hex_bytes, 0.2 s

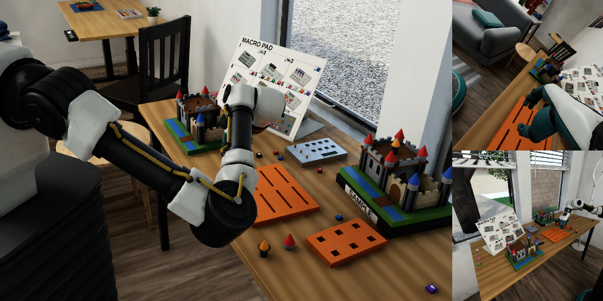R 27 590 973, 0 100 -1, -50 1 87, 37, tips 15 21 124, 24 72 125, 6 73 125, -10 40 66, -22 39 59. Base. Camera 728, 0 50 87, 100 0 0

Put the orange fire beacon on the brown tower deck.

8008008008008008009DA8008008008008008008008008008008008008008008007FE7FF7F5
